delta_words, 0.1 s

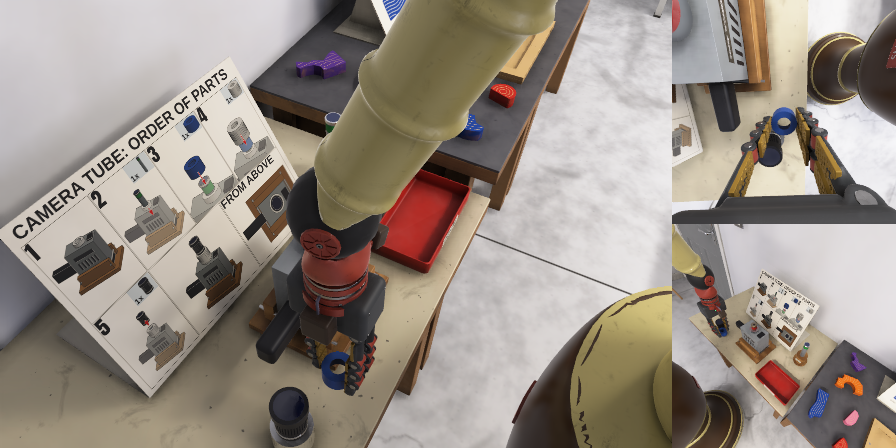R 3 637 328, 2 100 0, 88 -2 -48, 39. Camera 756, 0 75 66, 100 0 0

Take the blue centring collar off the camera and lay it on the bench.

R right 1 down 51 tipleft 1 close 9
